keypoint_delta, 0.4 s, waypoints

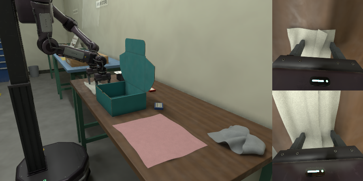R -239 432 1271, 1 100 0, 87 -1 49, 76. L -341 431 1456, 1 100 1, 87 -1 49, 76. Base. Camera 446, 0 33 94, 100 0 0

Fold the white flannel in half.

R496482496512500507487500493 L495482500485501491508498504 B500500500
